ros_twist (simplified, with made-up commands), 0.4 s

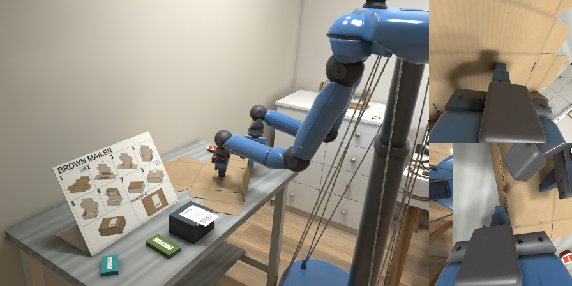R 422 -9 872, -1 25 -97, 97 22 5, 0. L 539 49 816, 15 -37 -92, 16 -91 39, 0. Base. Camera -23 1484 1590, 36 -85 -38, -92 -40 3

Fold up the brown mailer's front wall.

right_twist: {linear: {x: 0.072, y: 0.003, z: -0.023}, angular: {x: -0.07, y: -0.03, z: -0.03}}
right_gripper: {position: 0.000}
left_twist: {linear: {x: 0.000, y: 0.000, z: 0.000}, angular: {x: 0.00, y: 0.00, z: 0.00}}
left_gripper: {position: 0.000}
cmd_vel: {linear: {x: 0.000, y: 0.000}, angular: {z: 0.000}}
